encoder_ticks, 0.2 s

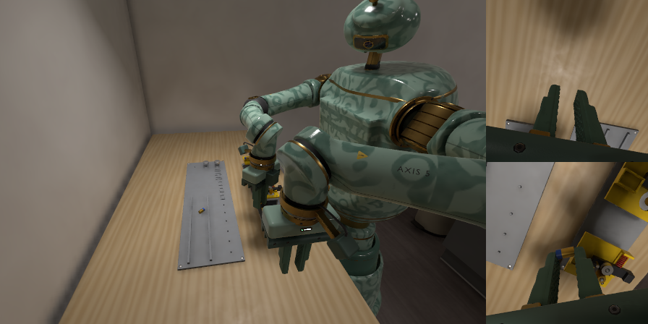R joints 89 -8 -84 81 -141 117 99, 425 115 93, 0 0 -100, -77 -63 0, 19. L joints 125 73 -115 115 129 -103 -17, 429 365 147, 0 -1 -100, 100 0 0, 18. Torso joints 282. Base. Camera 567 620 495, -16 -87 -47, -99 17 1
3062,1961,1087,2965,448,3375,3174,19,3465,2878,739,3362,3510,871,1857,18,282,0,0,2048

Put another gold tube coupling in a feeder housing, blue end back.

3054,1937,1088,2973,435,3386,3496,9,3467,2877,737,3361,3511,872,1856,18,282,0,0,2048
